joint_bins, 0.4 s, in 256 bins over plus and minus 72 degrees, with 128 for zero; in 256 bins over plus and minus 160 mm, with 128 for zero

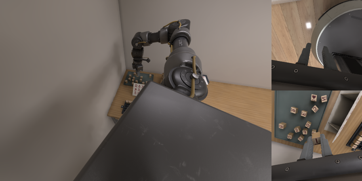R joints 103 78 -121 96 -71 0 56, 400 -589 1018, 1 -1 -100, -79 61 -1, 19. L joints 7 11 -119 30 -1 -17 119, 73 254 480, 0 0 -100, 0 -100 0, 30. Torso joints 883. Base. Head -58 53. Camera 89 -64 1571, 32 -51 -80, -85 -53 0

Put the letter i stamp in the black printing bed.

126 129 131 167 125 116 130 20 128 128 128 128 128 128 128 70 128 128 128 128 128 128
